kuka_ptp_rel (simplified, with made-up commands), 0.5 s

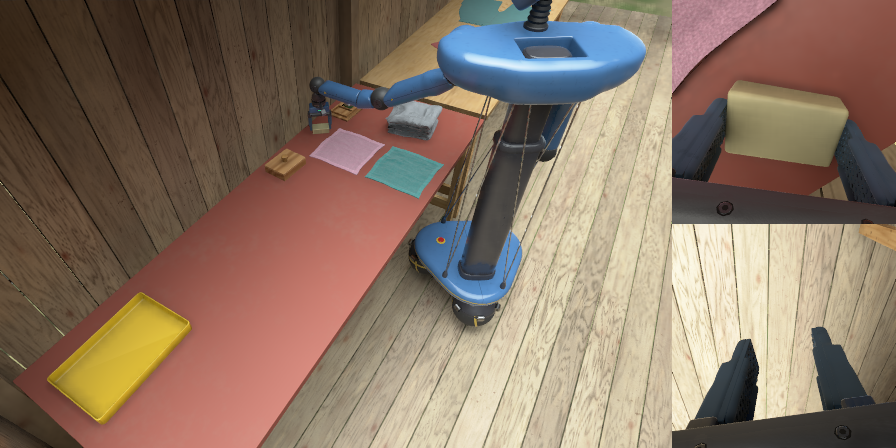R joints 21 -11 119 0 -99 -3, 378 -329 734, 15 -6 -99, 31 95 -1, 44. L joints 63 52 43 0 -95 -58, 364 776 827, 0 0 -100, -9 100 0, 84. Torso joints 589. Base. Camera -1462 639 2055, 69 3 -73, 1 -100 -3

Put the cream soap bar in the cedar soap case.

R: PTP_REL {A1 0.09, A2 -0.01, A3 -0.01, A4 0.04, A5 0.02, A6 -0.07}
L: PTP_REL {A1 0.00, A2 -0.36, A3 3.11, A4 0.01, A5 -2.72, A6 0.01}
L: GRIP(79.8)
